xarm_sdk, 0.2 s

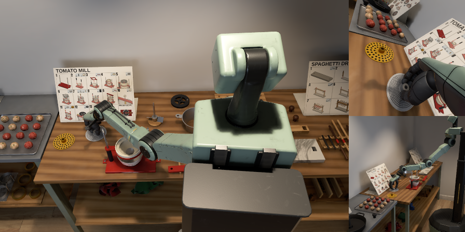R 556 624 822, 0 0 -100, 63 78 0, 17, tips 20 36 149, 31 73 150, 8 72 150, -13 48 80. Base. Camera -397 98 1948, 70 7 -72, 9 -100 -2
arm.set_servo_cartesian([555.9, 624.2, 822.0, 179.9, 0.1, 141.0])
arm.set_gripper_position(128)
arm.move_thumb(19.5, 36.0, 148.6)
arm.move_index(31.1, 72.8, 150.0)
arm.move_middle(8.2, 72.0, 150.1)
arm.move_ring(-13.0, 47.9, 79.6)
base.move(0.0, 0.0, 0.0)

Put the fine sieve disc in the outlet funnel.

arm.set_servo_cartesian([555.1, 623.8, 821.4, 179.9, 0.1, 141.0])
arm.set_gripper_position(3)
arm.move_thumb(20.5, 50.1, 145.1)
arm.move_index(30.1, 64.9, 148.0)
arm.move_middle(8.2, 66.4, 147.1)
arm.move_ring(-13.0, 48.0, 76.0)
